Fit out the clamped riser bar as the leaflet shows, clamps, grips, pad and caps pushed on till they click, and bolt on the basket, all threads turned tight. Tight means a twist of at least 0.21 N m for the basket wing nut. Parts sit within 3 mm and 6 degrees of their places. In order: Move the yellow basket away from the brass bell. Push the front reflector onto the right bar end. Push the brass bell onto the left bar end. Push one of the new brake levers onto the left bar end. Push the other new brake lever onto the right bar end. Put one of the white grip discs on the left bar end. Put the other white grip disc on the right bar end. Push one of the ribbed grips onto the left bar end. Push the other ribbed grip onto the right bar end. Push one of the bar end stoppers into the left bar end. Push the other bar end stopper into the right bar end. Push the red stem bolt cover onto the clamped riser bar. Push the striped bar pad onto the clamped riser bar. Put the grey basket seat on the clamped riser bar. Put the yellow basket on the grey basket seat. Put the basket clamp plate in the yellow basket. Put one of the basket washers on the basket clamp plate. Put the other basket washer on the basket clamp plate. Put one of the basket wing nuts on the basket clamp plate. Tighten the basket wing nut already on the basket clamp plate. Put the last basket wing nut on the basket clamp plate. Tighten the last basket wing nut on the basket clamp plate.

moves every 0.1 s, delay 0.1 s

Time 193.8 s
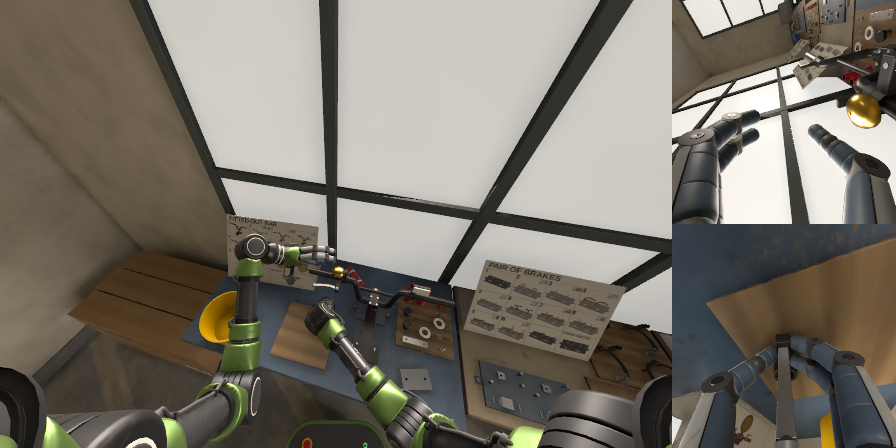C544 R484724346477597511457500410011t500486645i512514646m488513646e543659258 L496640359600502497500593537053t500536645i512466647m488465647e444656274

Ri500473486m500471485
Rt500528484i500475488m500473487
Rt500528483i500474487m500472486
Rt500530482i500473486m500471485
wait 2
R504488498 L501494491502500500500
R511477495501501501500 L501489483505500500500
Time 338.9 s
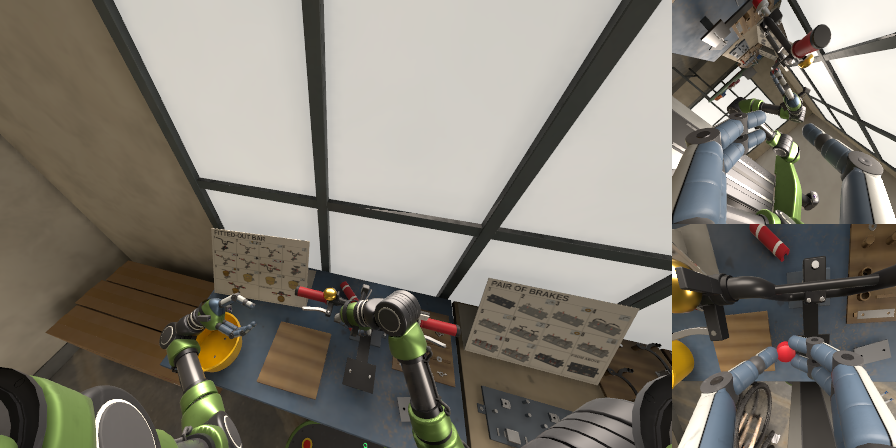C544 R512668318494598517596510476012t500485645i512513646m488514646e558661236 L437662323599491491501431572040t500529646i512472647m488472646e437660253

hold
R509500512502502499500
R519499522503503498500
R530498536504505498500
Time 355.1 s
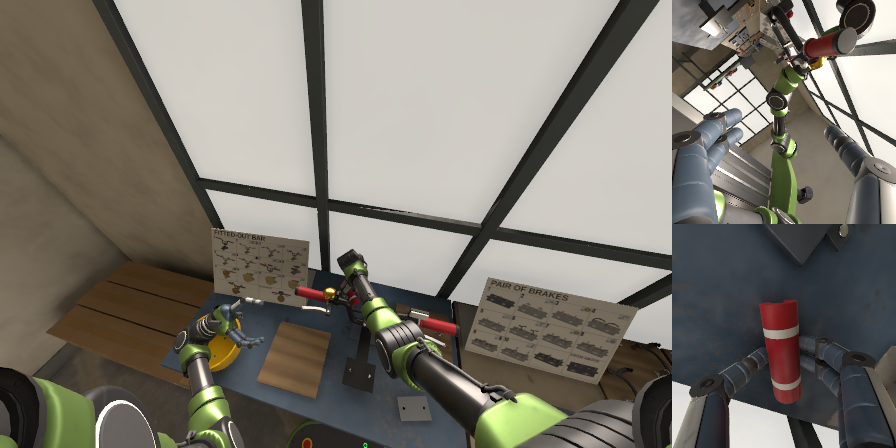C544 R516725376478597488415475453029t500477645i512522646m488522646e539643295 L443667321598485487500436577090t500554646i512447647m488447647e440660250

hold
R501485499500500501500
R503471498
R507455494499498503500
R511447489499497504500
R515442485499495506500
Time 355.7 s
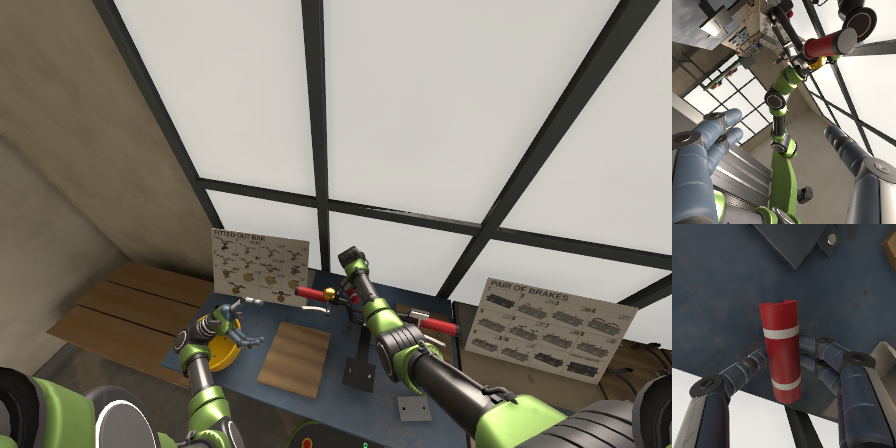C544 R517719375477596488416474453029t500477645i512522646m488522646e540644292 L443667321598485487500436577090t500554646i512447647m488447647e440660250

R518439482501494507500
R520437479502494508500
R521436476504494507500
R522434472505495507500
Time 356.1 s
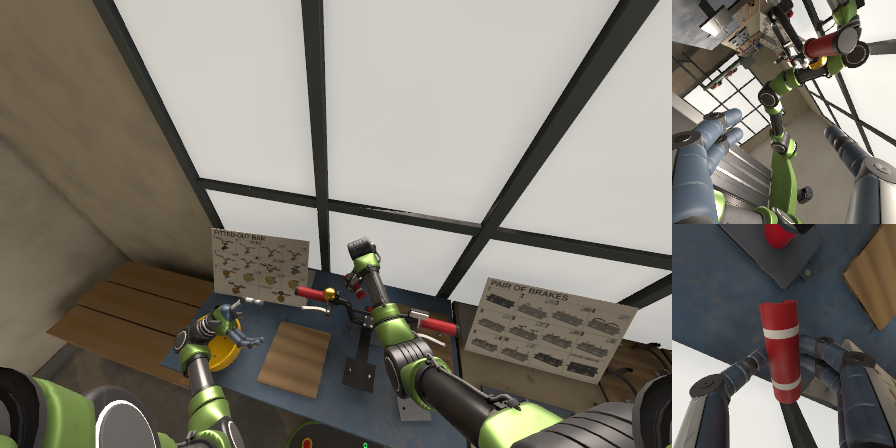C544 R521701371471595487420469448029t500477645i512522646m488522646e545649286 L443667321598485487500436577090t500554646i512447647m488447647e440660250

R523433469506495505500
R523433465507495504500
R523435461507493502500
R519443454507486499500
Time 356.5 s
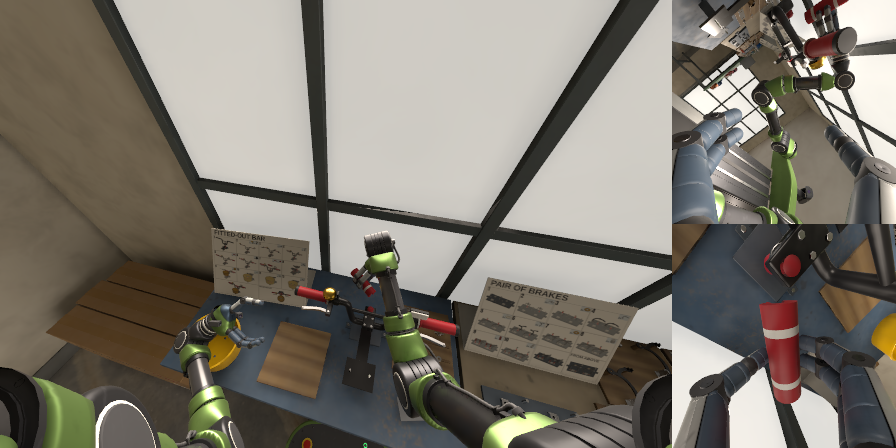C544 R527681363466594492425468442029t500477645i512522646m488522646e549653278 L443667321598485487500436577090t500554646i512447647m488447647e440660250

R514454448505478496500
R505474446501468492500
R497494449497461489500
R491510454494456487500
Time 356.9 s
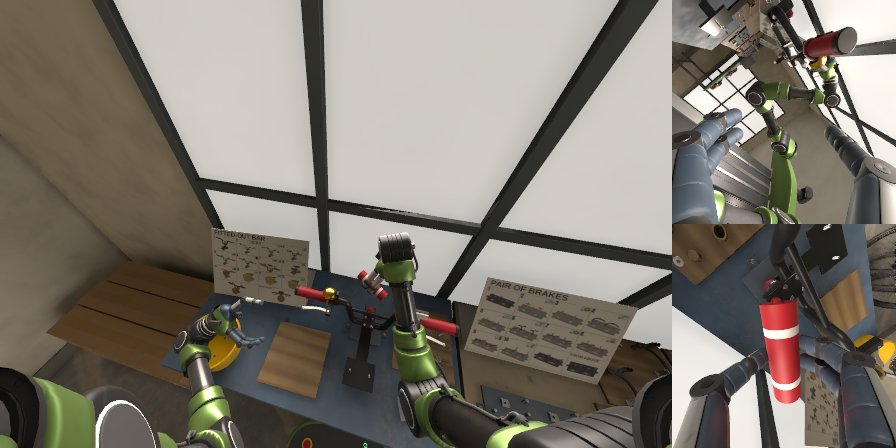C544 R532666349470595492436474428029t500477645i512522646m488522646e551656270 L443667321598485487500436577090t500554646i512447647m488447647e440660250

R488517460493457487500
R491514472494468490500
R495509483
hold
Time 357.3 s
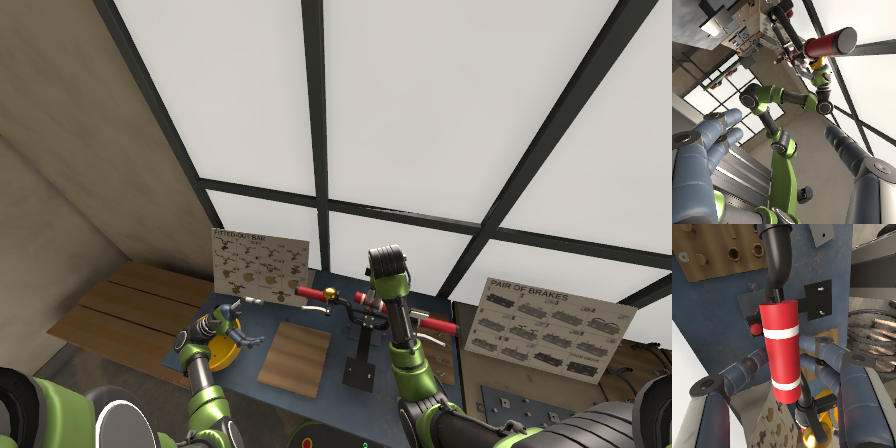C544 R530669336489597477469475408029t500477645i512522646m488522646e550658263 L443667321598485487500436577090t500554646i512447647m488447647e440660250

hold
hold
hold
hold
hold
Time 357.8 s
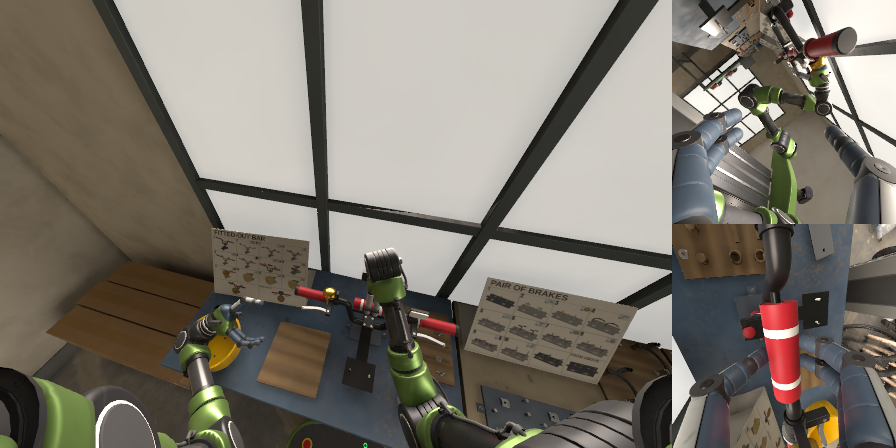C544 R529670334493597475475474407029t500477645i512522646m488522646e550658263 L443667321598485487500436577090t500554646i512447647m488447647e440660250

hold
R501500498
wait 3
R501502496
R501505495500499500500
R501507495
R501507496
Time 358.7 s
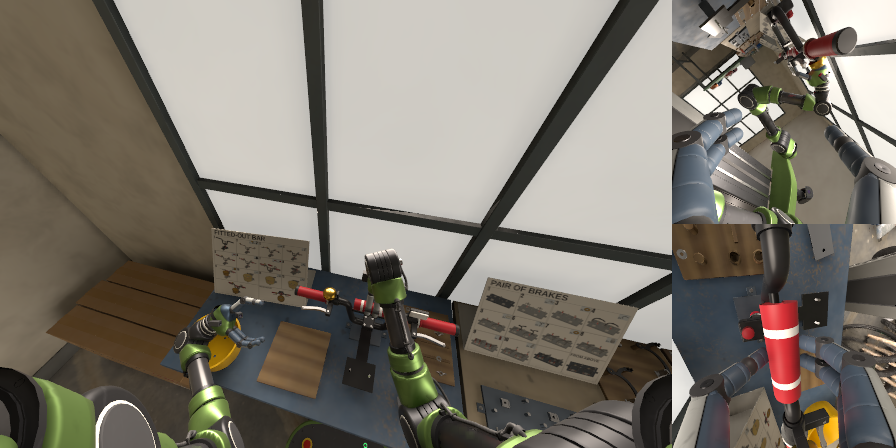C544 R529671333493597475475474407029t500477645i512522646m488522646e550659261 L443667321598485487500436577090t500554646i512447647m488447647e440660250

R501507498
R501508499
R501510499
R501512499
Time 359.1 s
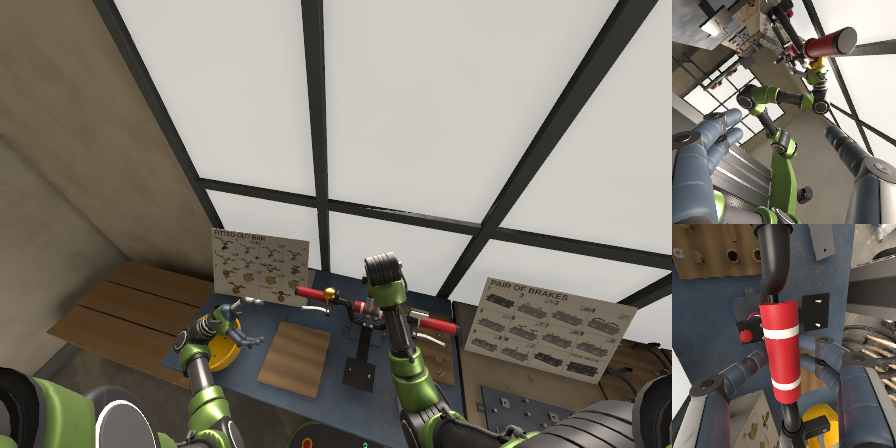C544 R529673333493597475476474407029t500477645i512522646m488522646e551659260 L443667321598485487500436577090t500554646i512447647m488447647e440660250

hold
R500506499
hold
R500500499
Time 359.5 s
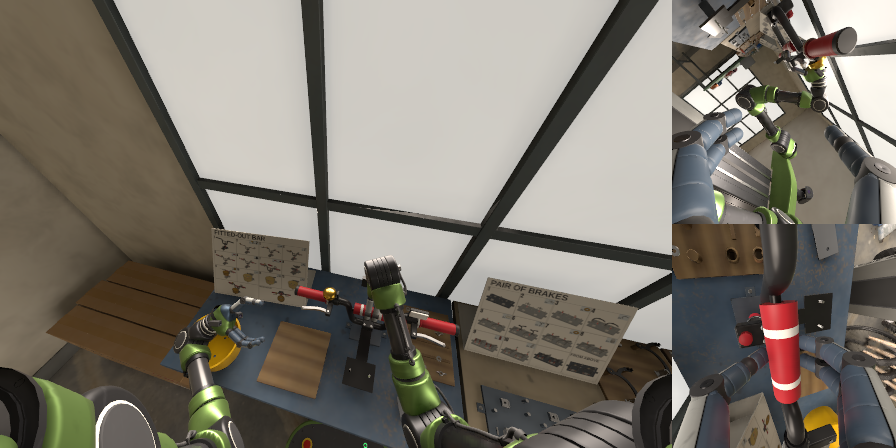C544 R529676333493597475476474407029t500477645i512522646m488522646e551659258 L443667321598485487500436577090t500554646i512447647m488447647e440660250

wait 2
R500505499t500523491i500479492m500479492
R500512499t500532484i500472488m500472488
R500517498t500533484i500471488m500471488
R501517498
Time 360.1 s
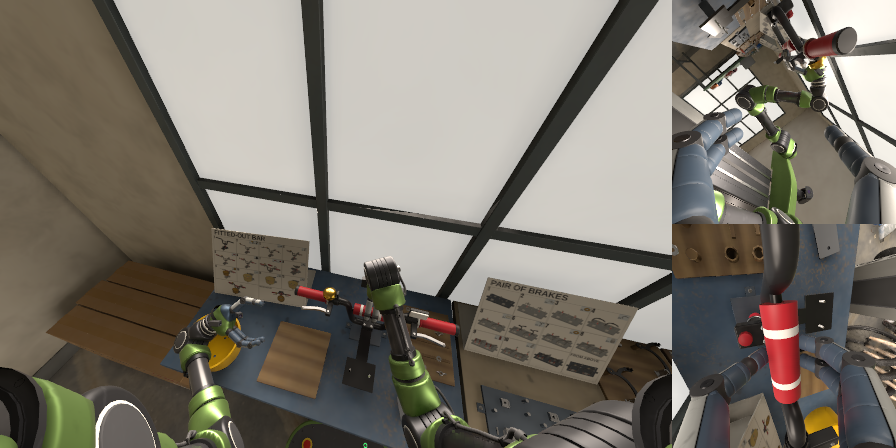C544 R529678333493597475475474407028t500477644i512522646m488522646e551659258 L443667321598485487500436577090t500554646i512447647m488447647e440660250

R501513498
Ri500471488m500471488
Rt500533483i500472488m500472488
hold
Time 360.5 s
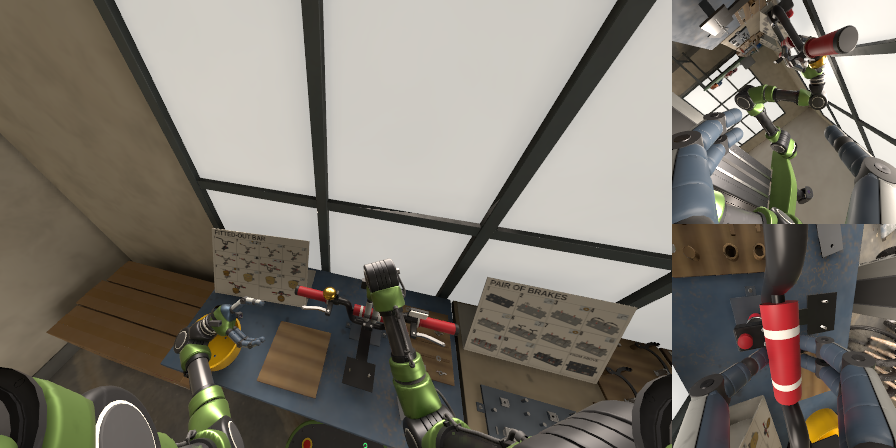C544 R529680334493597475476474407027t500478644i512522646m488522646e552660258 L443668321598485487500436577090t500554646i512447647m488447647e440660251

hold
hold
R500507498
R500503498
R500499498
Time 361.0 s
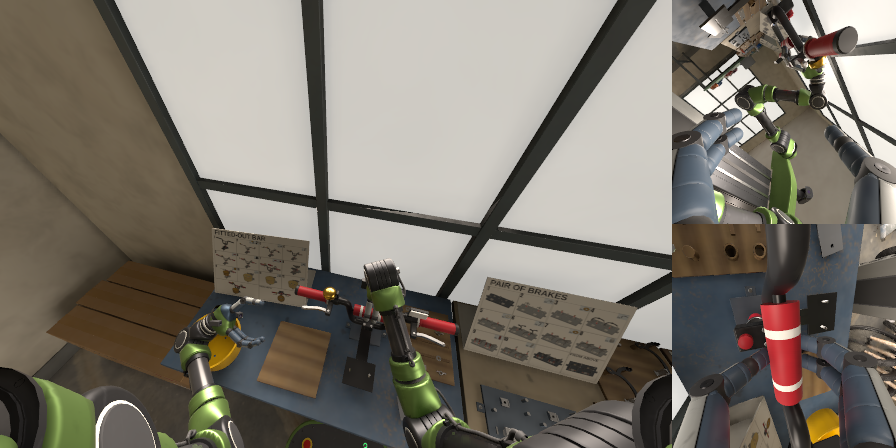C544 R529680334493597475476474407027t500479643i512523645m488523645e552660258 L443668321598485487500436577090t500554646i512447647m488447647e440660251

R500495498
R500495498
hold
L500499498
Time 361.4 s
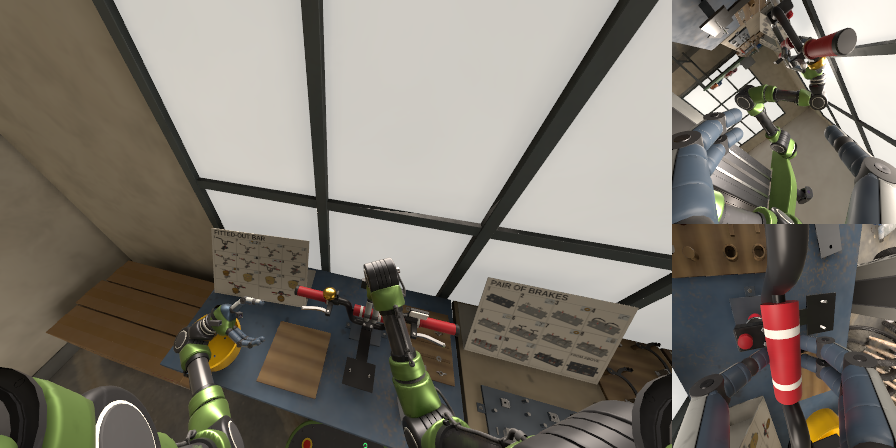C544 R529679333493596474475473407027t500478644i512523646m488523646e551660257 L443667321598485487500436577090t500554646i512447647m488447647e440660250

hold
R500496498
hold
Rt500526489i500479493m500479493
Rt500509497i500493498m500493498
Rt500499500i500501500m500501500
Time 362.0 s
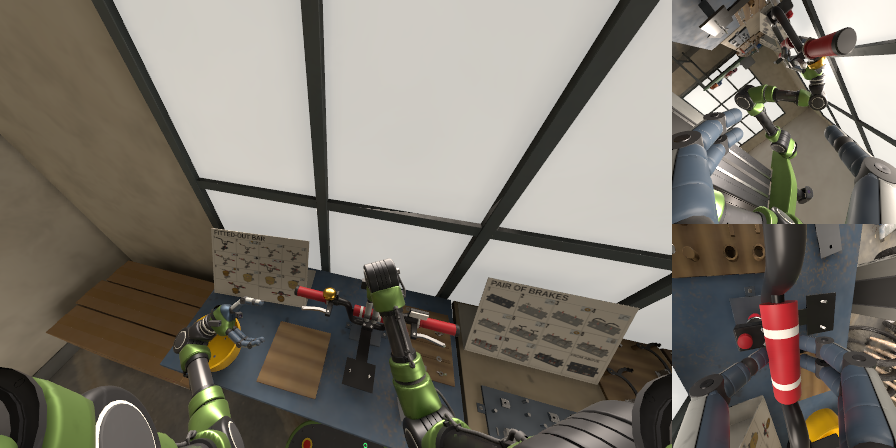C544 R529679332493596475475474407028t500478644i512522646m488522646e551660256 L443667321598485487500436577090t500554646i512447647m488447647e440660250

Rt500498500i500502500m500502500
Rt500498500i500504500m500504500
Rt500498500i500504500m500504500
Rt500495500i500506500m500506500
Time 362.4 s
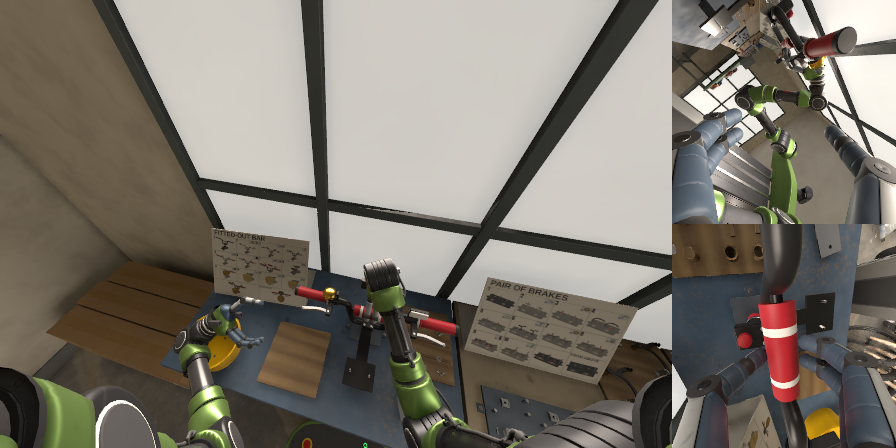C544 R529679333493597475476474407034t500473645i512524646m488524646e551660257 L443667321598485487500436577090t500554646i512447647m488447647e440660250

Rt500494500
Rt500496500m500504500
Ri500502500
Rt500500501
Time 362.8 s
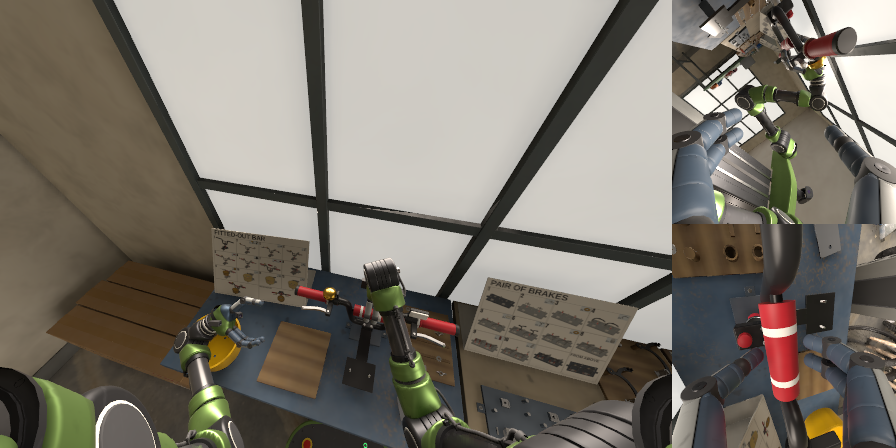C544 R529678333493597475476474407045t500468645i512530646m488530646e551660257 L443667321598485487500436577090t500554646i512447647m488447647e440660250

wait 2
R502485503
R500470507500499500500
R489457511502496501500
R474454513503493502500 L503500499499501501500
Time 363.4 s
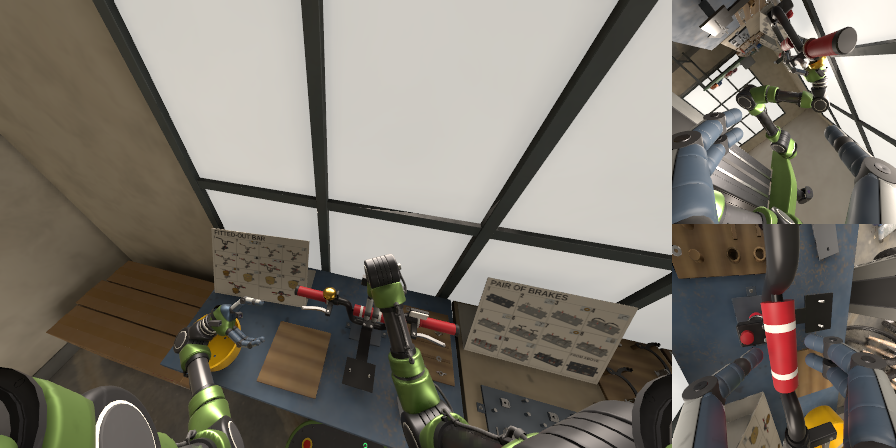C544 R529674334493597475476474407046t500468646i512531646m488531646e551659259 L443667321598485487500436577090t500554646i512447647m488447647e440660251

R458456513505489502500 L514505495497503505500
R446460513506487503500 L529510491494506510500
R439464513506486503500 L546516485491508516500
R436468513505486503500 L557519481489510521500
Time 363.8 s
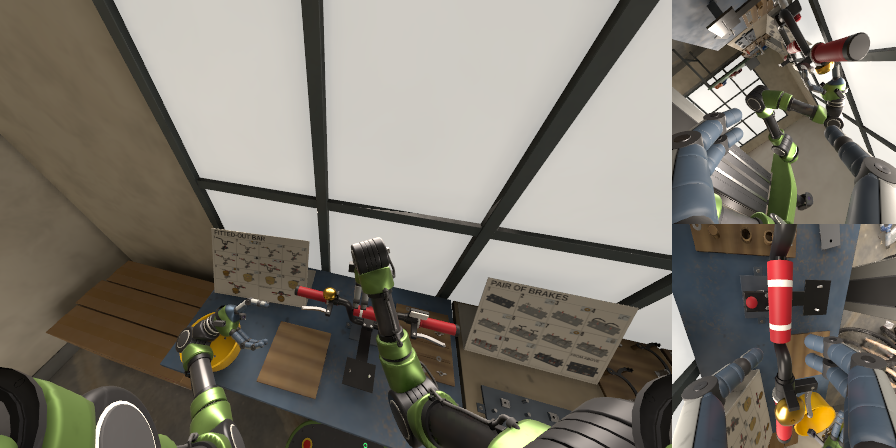C544 R517661338494598479487478403046t500468646i512531646m488531646e546656269 L448669320598490484506439579090t500554646i512447647m488447647e441661249

R434472515503486503500 L564522479489512525500
R433475516502487502500 L566523477490513527500
R431477518500488500500 L566524477492514529500
R431479518498488498500 L566524476494514529500
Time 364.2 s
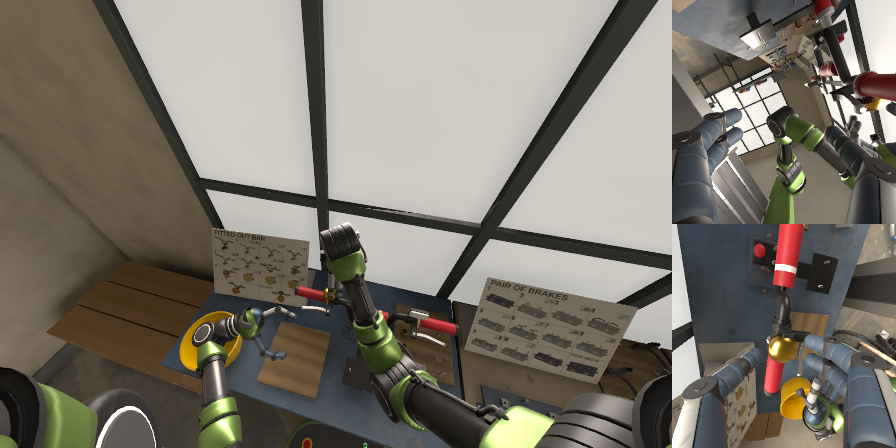C544 R497653344495598481501481402046t500468646i512531646m488531646e535651279 L466677314595511472530453583090t500554646i512447647m488447647e447661241

R432480517495489496500 L566525475497516530500
R435481516493489494500 L565524475500517530500
R440482514491490493500 L564524475504517529500
R445482512491491492500 L562522476507517527500
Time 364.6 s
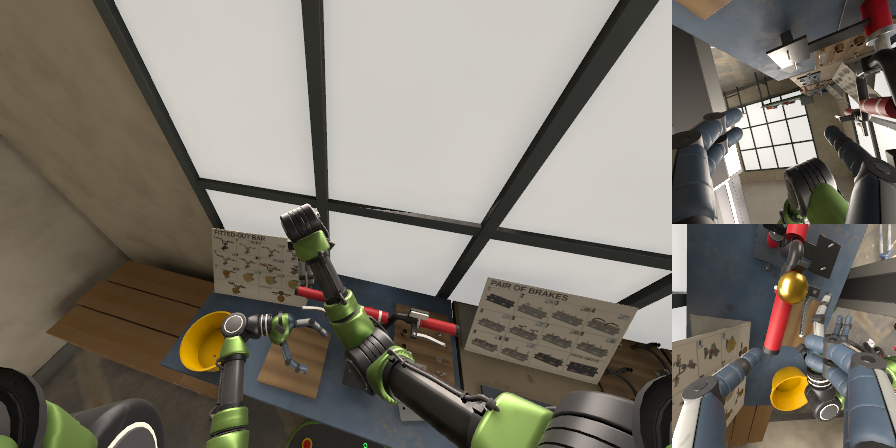C544 R477647349502597476512476404046t500468646i512531646m488531646e522641289 L486685306581538455556470577090t500554646i512447647m488447647e448660233

R451483510490492492500 L560522477509518525500
R456483508490494491500 L559521477511518523500
R461484506490495491500 L558520479513518521500
R464483503490496491500 L559520479515518520500
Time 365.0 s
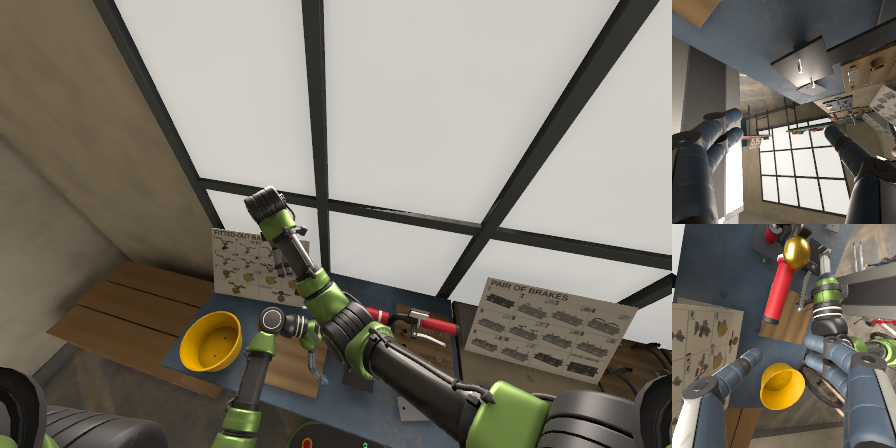C544 R461642352514593466517464408046t500468646i512531646m488531646e509626297 L504692299558561446577482562090t500554646i512447647m488447647e445660232

R468483501491498492500 L560519480517518518500
R472483498491499492500 L562519479519518517500
R481487498 L563519478521518516500
L566519478522518515500
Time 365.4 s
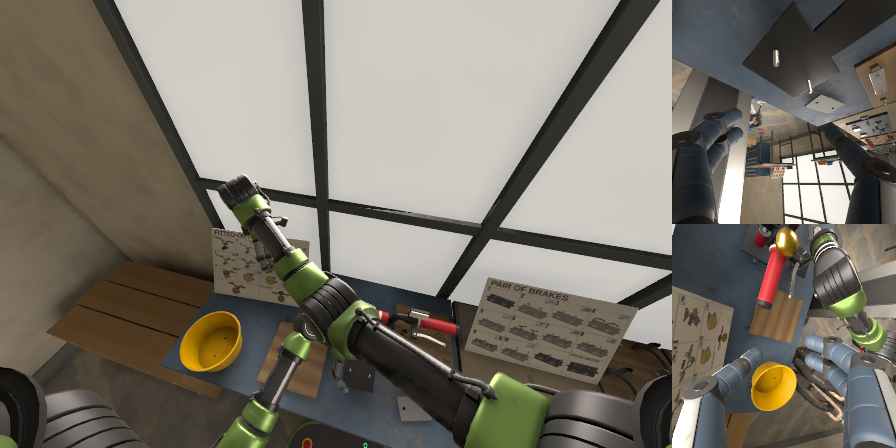C544 R452637353523587457515453413046t500468646i512531646m488531646e499611302 L521699293534579449590489543090t500554646i512447647m488447647e443661238

R497496498499500499500 L568520476524518514500
L570520475526518512500
L571520474528518511500
L571519473529518509500
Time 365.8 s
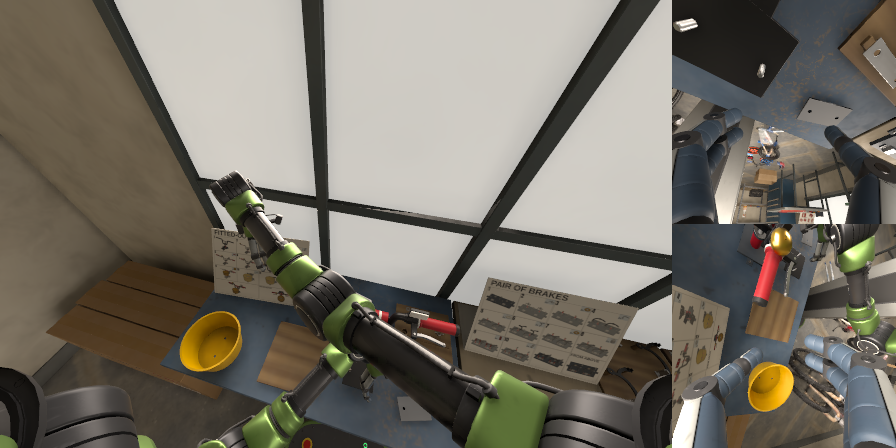C544 R450636352525586455514451414046t500468646i512531646m488531646e496605303 L540706287512593466597496523090t500554646i512447647m488447647e448661245

L566517473529516507500
L557514476526514505500
L540509482519510502500
hold
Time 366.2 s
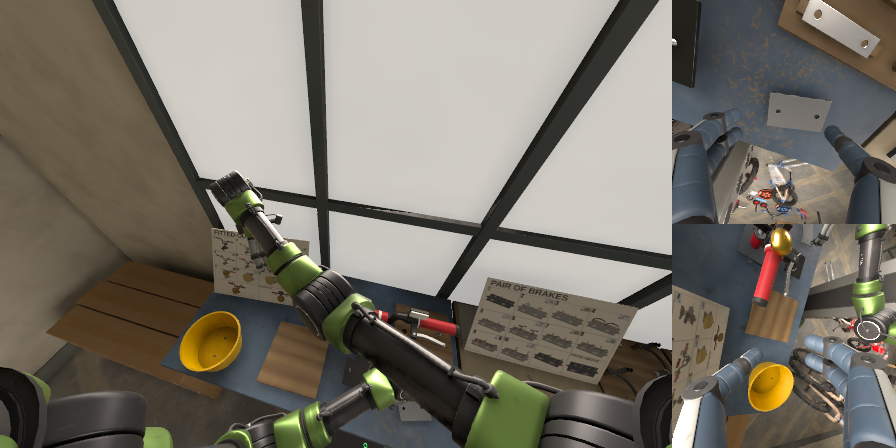C544 R450636352525586455514451414046t500468646i512531646m488531646e496605303 L558711280500600493600500506090t500554646i512447647m488447647e460660249

hold
R500499499
hold
hold
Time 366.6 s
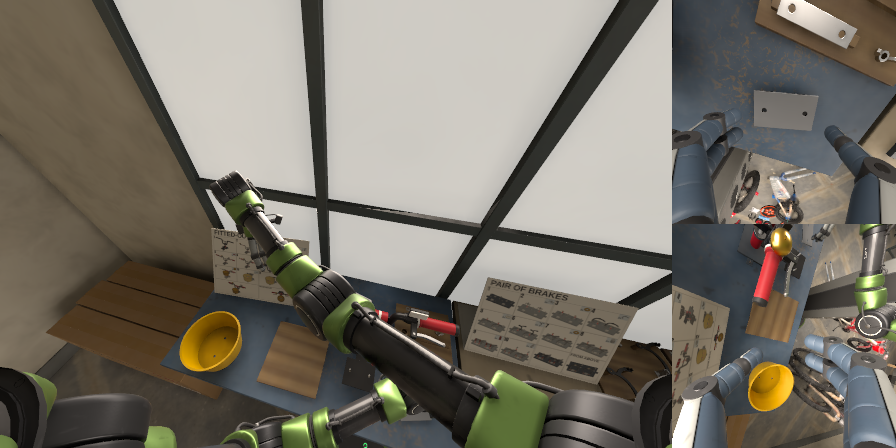C544 R450636353525586455514451414046t500468646i512531646m488531646e496605303 L562712279500600500600500502090t500554646i512447647m488447647e463659249

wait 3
R501499499
hold
hold
L501515498500500501500
R501499498 L502529497
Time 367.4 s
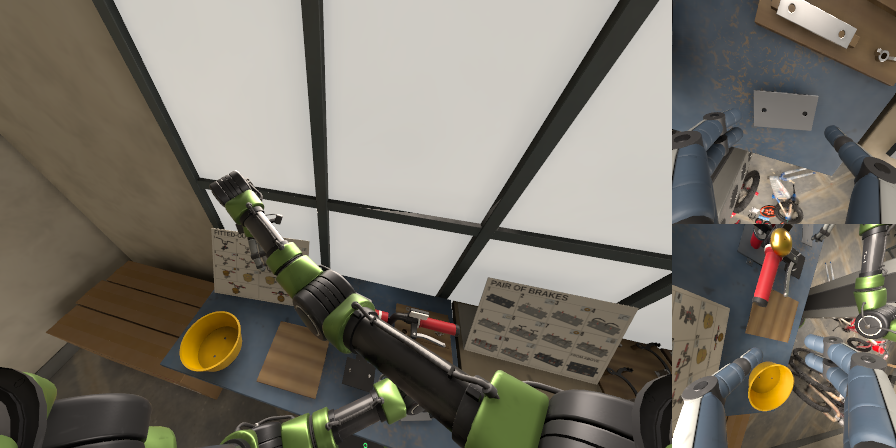C544 R450636353525586455514451414046t500468646i512531646m488531646e496605303 L562712278501600500600499502090t500554646i512447647m488447647e463659249

L502537497
L501535498
L500524499
L500513499
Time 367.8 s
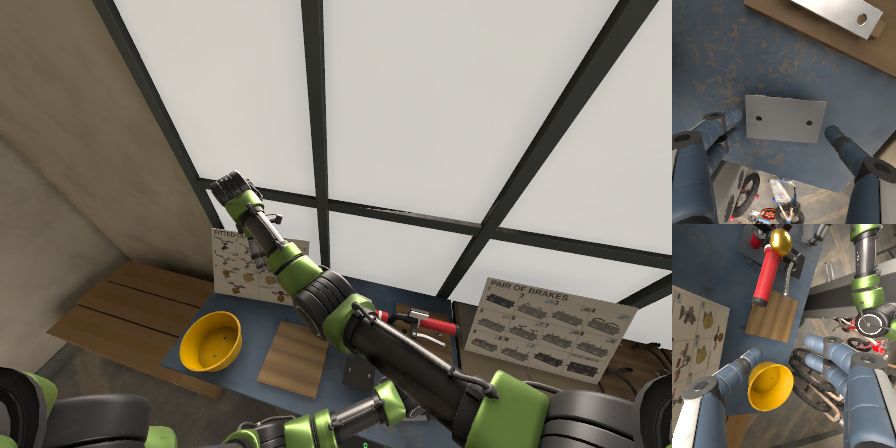C544 R450636352525586455514451414046t500468646i512531646m488531646e496605303 L562722278499600499600501502090t500554646i512447647m488447647e464659249

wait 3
R501499499
Lt500497500i500504500m500504500
Lt500496500i500505500m500505500
Lt500496500m500505500
Lt500499500i500501500m500501500
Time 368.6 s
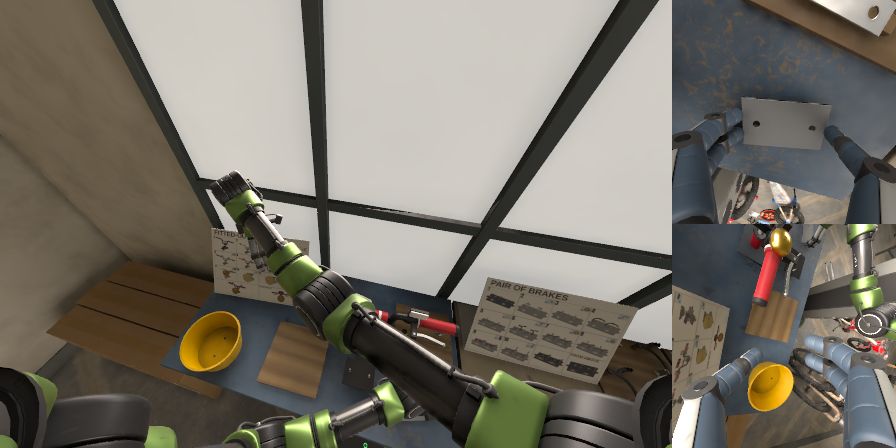C544 R450636352525586455514451414046t500468646i512531646m488531646e496605303 L562725278500600499600500502087t500553646i512449647m488449646e464659249

Lt500494500i500504500m500504500
Lt500492500i500506500m500506500
Lt500491500i500507500m500507500
Lt500491500i500508500m500508500
Lt500490499i500510500m500510500
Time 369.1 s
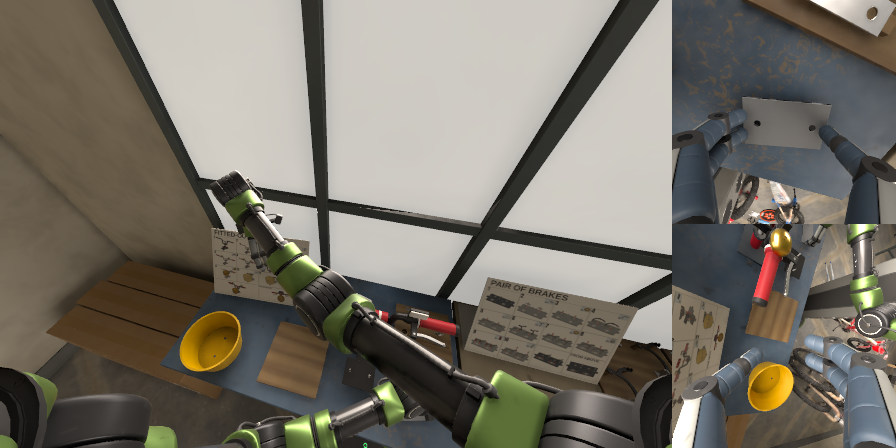C544 R450636353525586455514451414046t500468646i512531646m488531646e496605304 L562724278500600499600500502076t500546645i512453646m488454646e464659250

Lt500490499i500510500m500510500
Lt500489499m500511500
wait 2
L498488500501501500500
L494476501502502499500
L480465505504504498500
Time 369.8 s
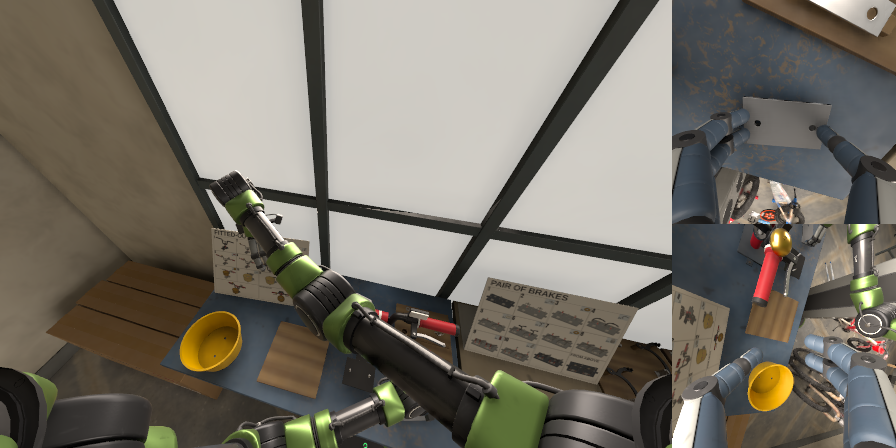C544 R450636353525586455514451414046t500468646i512531646m488531646e496605304 L562724278499600500600501502073t500545645i512455647m488455647e464659250

L465462509505507497500
L451462513506509497500
L443463517507511497500
L440466521506511498500
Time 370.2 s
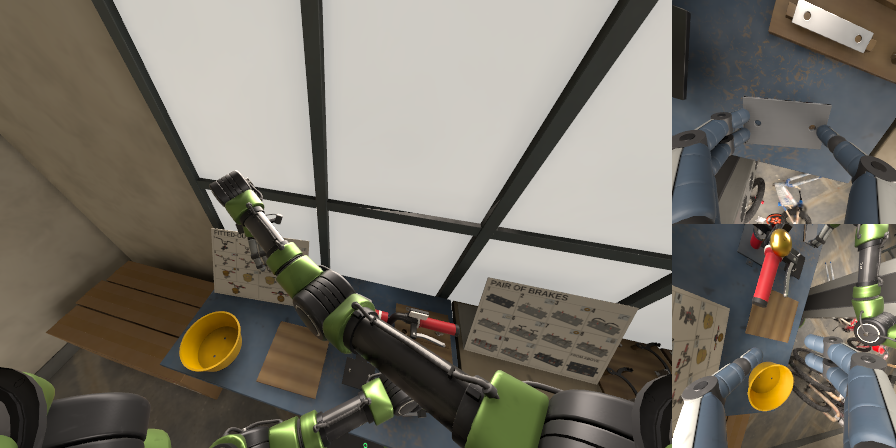C544 R450636352525586455514451414046t500468646i512531646m488531646e496605303 L554713280502600504600498496073t500545645i512455647m488455647e455660247

L439471525504511500500
L440479529500510502500
L441487534497509503500
L448499535494509504500
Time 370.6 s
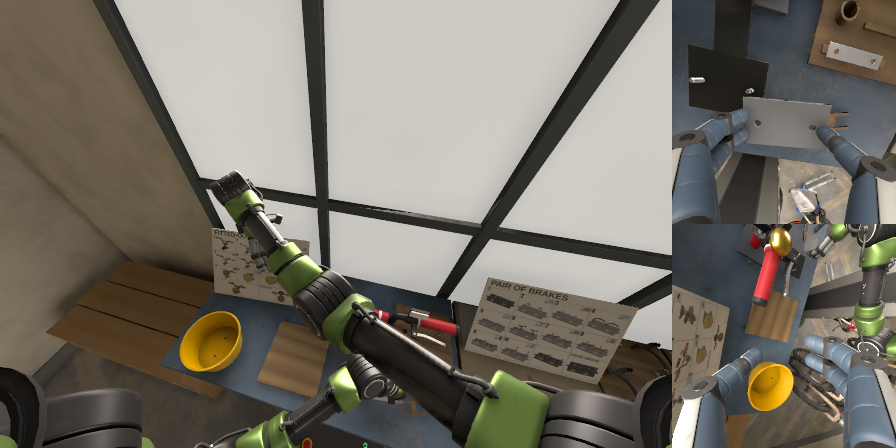C544 R450636353525586455514451414046t500468646i512531646m488531646e496605304 L536704288505600508599496485073t500545645i512455647m488455647e443661242

L458508533492509505500
L472511523493507505500
hold
hold
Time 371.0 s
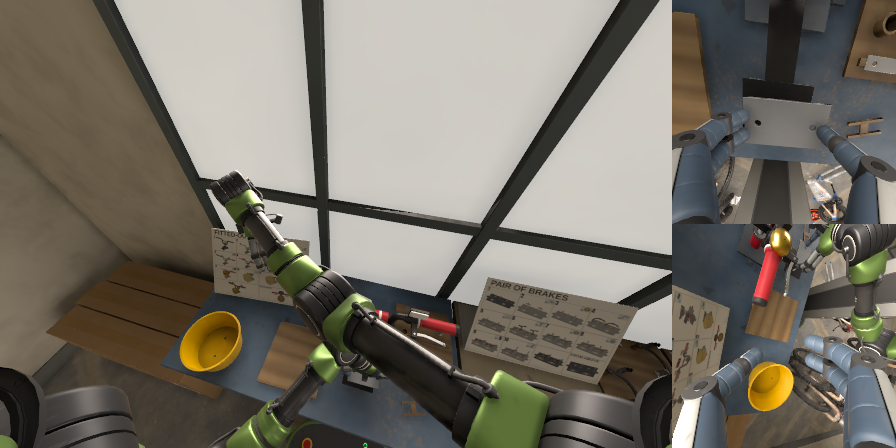C544 R450636353525586455514451414046t500468646i512531646m488531646e496605303 L522705298502600501597499476073t500545645i512455647m488455647e444661241

hold
L500500500
hold
hold
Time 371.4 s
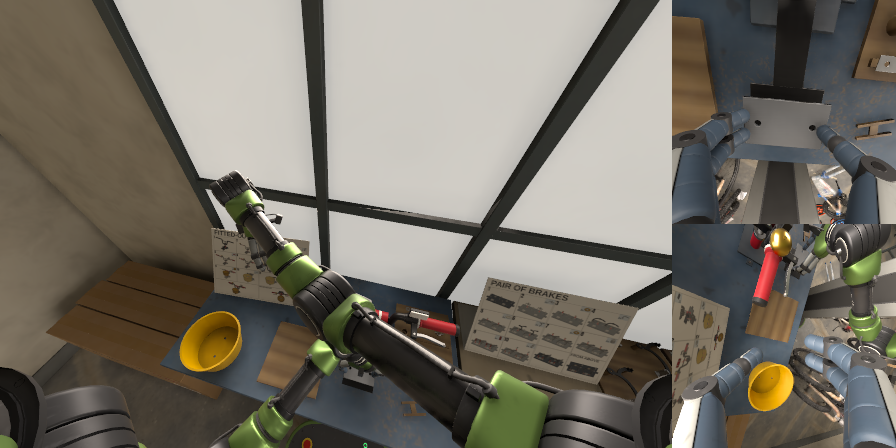C544 R450636352525586455514451414046t500468646i512531646m488531646e496605303 L520705299500600499597500474073t500545645i512455647m488455647e444661242

L501503498
L501506497501501501500
L501506497
L501504497
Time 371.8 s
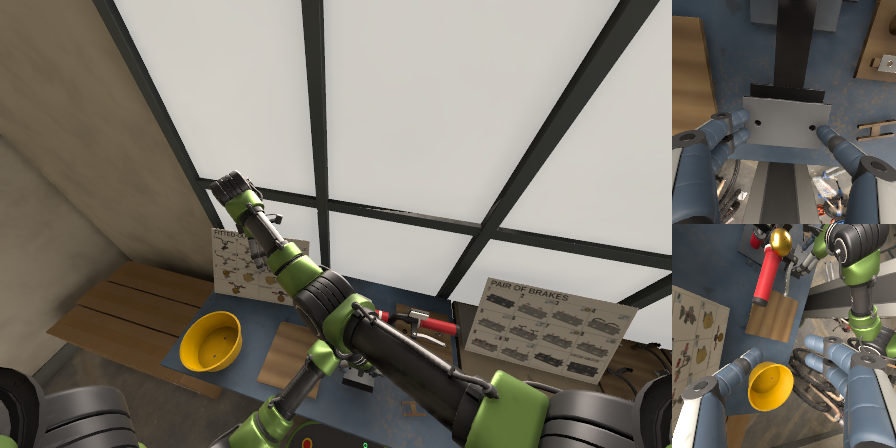C544 R450636352525586455514451414046t500468646i512531646m488531646e496605303 L520707299499600500597500474073t500545645i512455647m488455647e444661241

L501502498500500501500
hold
hold
hold
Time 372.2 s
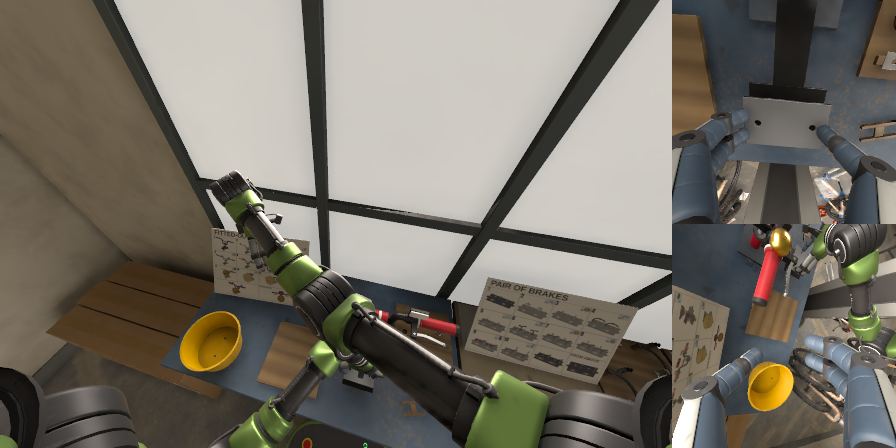C544 R450636352525586455514451414046t500468646i512531646m488531646e496605303 L520707299499600500596501474073t500545645i512455647m488455647e444661241

L501502500
L501505500500499500500
L501507500
L501507499
hold
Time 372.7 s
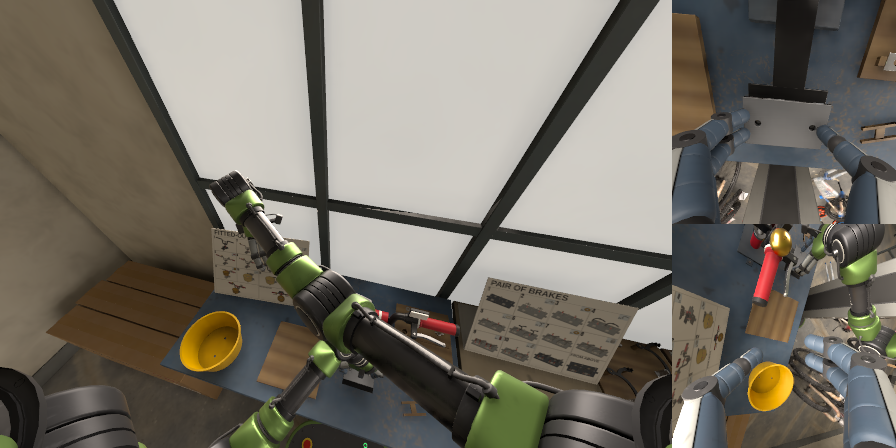C544 R450636352525586455514451414046t500468646i512531646m488531646e496605303 L520709299499600500597501474073t500545645i512455647m488455647e444661242

L500503499
hold
hold
L501500499
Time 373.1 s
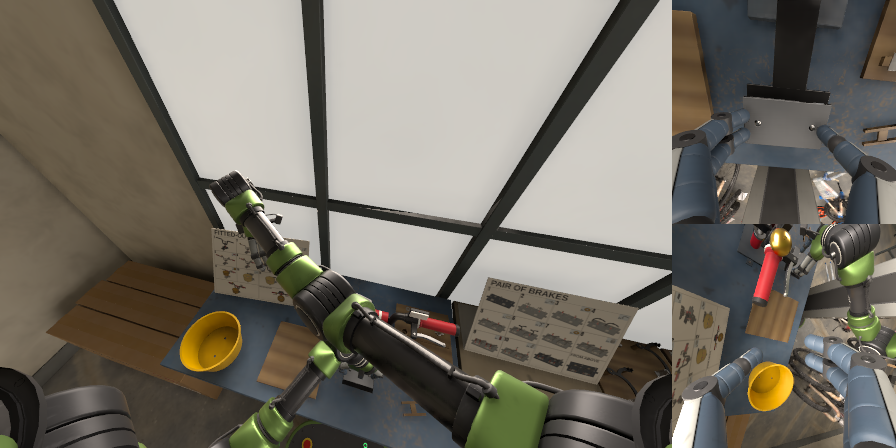C544 R450636352525586455514451414046t500468646i512531646m488531646e496605303 L520710299499600499597501474073t500545645i512455647m488455647e444661241

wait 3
L501504499
L501508499
L501511500
L500511500
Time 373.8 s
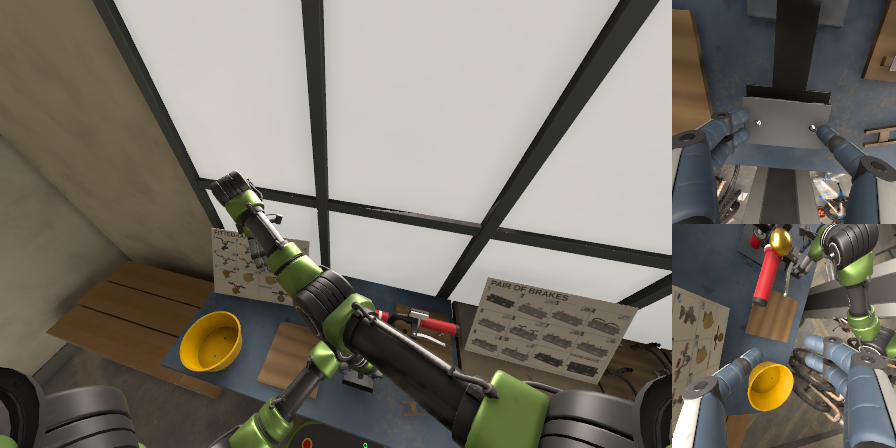C544 R450636352525586455514451414046t500468646i512531646m488531646e496605303 L520711299499600500597501475073t500545645i512455647m488455647e444661241

L500508500
hold
hold
hold
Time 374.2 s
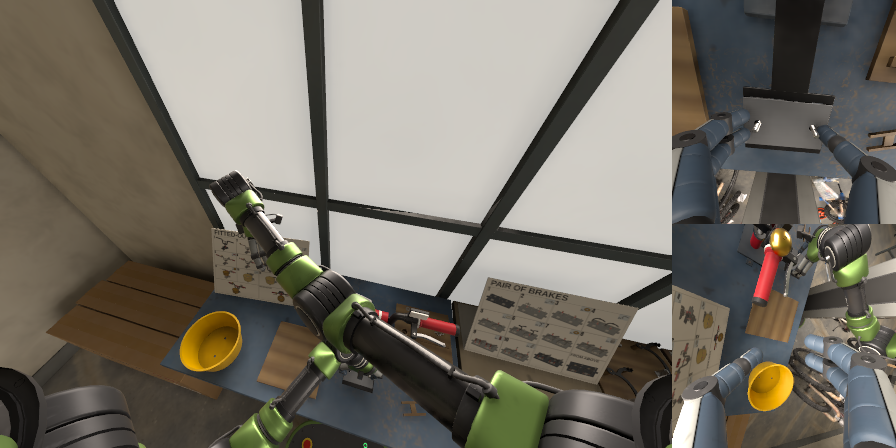C544 R450636353525586455514451414046t500468646i512531646m488531646e496605304 L520713299499600500597501475073t500545645i512455647m488455647e444661241

hold
Lt500494500i500505500m500506500
Lt500503500i500497500m500498500
Lt500509500i500492500m500492500
Lt500510500i500491500m500491500
Lt500510500i500490500m500490500
Lt500508500i500495500m500495500
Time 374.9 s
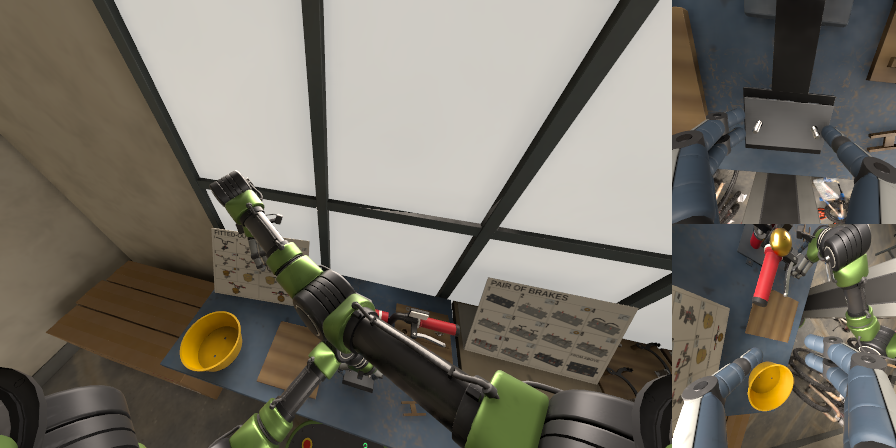C544 R450636353525586455514451414046t500468646i512531646m488531646e496605304 L520714299499600500597501474086t500552645i512448647m488448647e444661241

Li500499500m500499500
Lt500505500
Lt500501500
Lt500499500i500501500
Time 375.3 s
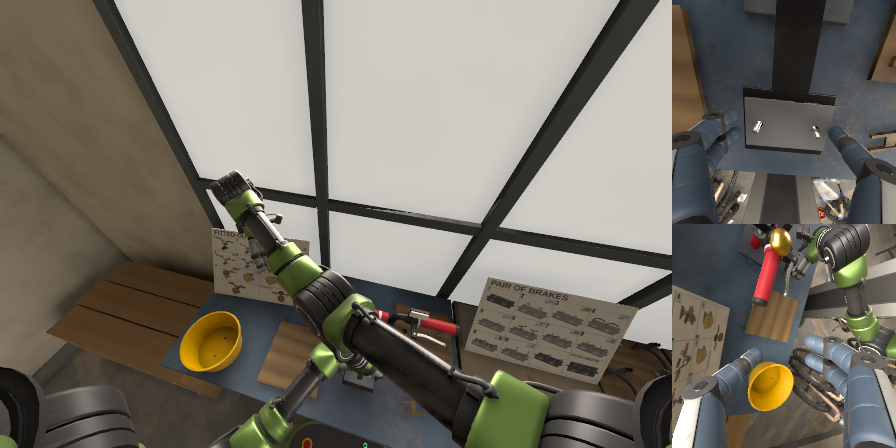C544 R450636352525586455514451414046t500468646i512531646m488531646e496605303 L520714299499600499597501474096t500559645i512445647m488446647e444661241

Lt500497500
Lt500496500
hold
hold
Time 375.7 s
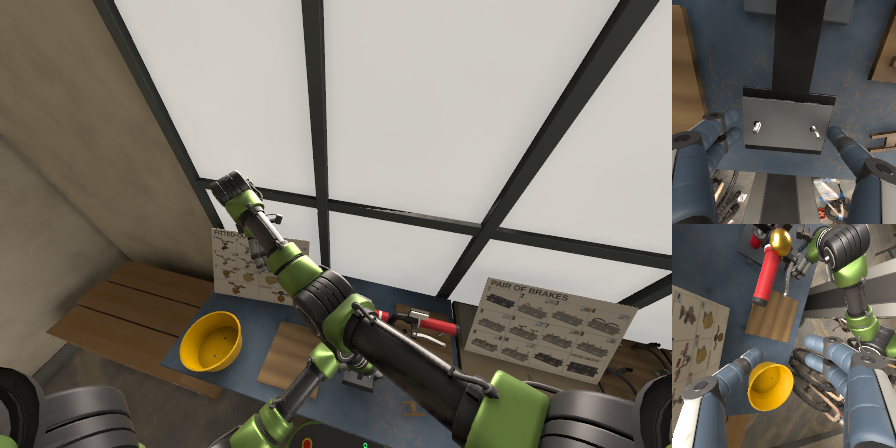C544 R450636352525586455514451414046t500468646i512531646m488531646e496605303 L520714299499600500597501474093t500556645i512446647m488446647e444661241

Ri500501501m500501501
Rt500494501i500507502m500506502 L501500499
Rt500480504i500520504m500520504
Rt500468502i500532502m500531502
Rt500468499i500532499m500532499 Lt500498501
Rt500474496i500525496m500526496
